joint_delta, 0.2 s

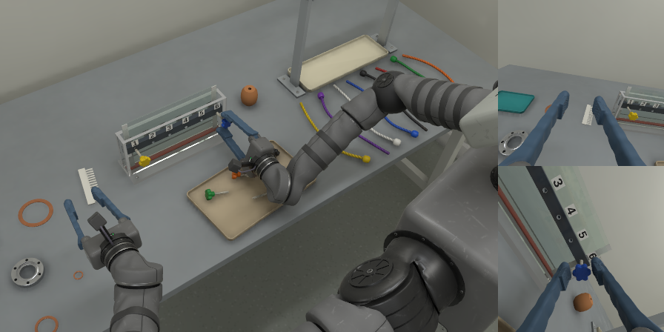R joints 67 10 -117 81 14 -111 -96, 681 -44 94, 99 -13 1, -5 -27 96, 37. L joints 44 78 -70 114 -25 -34 -60, 628 394 204, 97 -14 -18, -15 -99 0, 42. Camera -41 622 1118, 44 -46 -77, -69 -72 5

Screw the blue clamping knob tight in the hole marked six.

R533482452501559481336500 L500500500500499501500500
